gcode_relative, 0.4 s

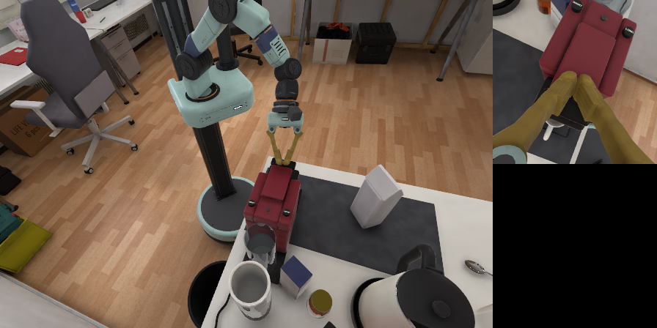R 426 94 249, 57 -37 -73, -55 -84 0, 0. Camera 768 -126 726, -61 21 -77, 42 90 -9

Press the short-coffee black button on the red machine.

G91 G1 X73.5 Y-36.3 Z5.8 A-1.0 B-1.4 C-2.9 S0.0
